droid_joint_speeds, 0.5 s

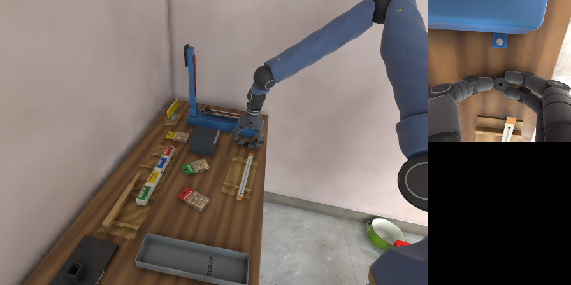R joints 18 128 -54 118 -46 18 -55, 329 -795 5, 1 0 -100, -92 39 -1, 18, tips 0 -23 159, 15 18 160, -15 19 160. Torso joints 514. Base. Camera 683 -2 679, -19 -76 -62, -98 18 7

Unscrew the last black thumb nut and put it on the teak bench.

[0.02, 0.10, 0.06, 0.01, -0.05, 0.11, 0.00, 0.76, 0.000, -0.012, 0.001, 0.000, 0.020, 0.000, 0.000, 0.018, -0.001, 0.000, 0.000, 0.000, 0.000]
